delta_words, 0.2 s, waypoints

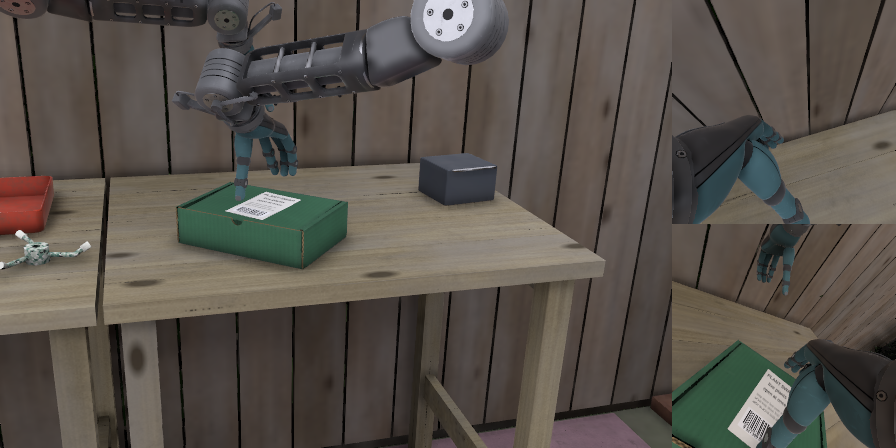R -116 350 1173, 5 99 11, 42 -12 90, 96, tips 17 -17 121, 21 104 125, 4 106 125, -13 106 122. L -142 278 1459, 37 93 -2, 34 -16 -93, 96, tips 15 12 123, 21 -106 124, 4 -106 125, -12 -107 122. Base. Camera 458, 1 34 94, 100 -3 0

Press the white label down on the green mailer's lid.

R left 1 up 40 near 1 tipaway 6 tipright 3t499504502i500502500m500500500r500500500 L right 0t500500500i500500500m500501501r500501500 B500500500
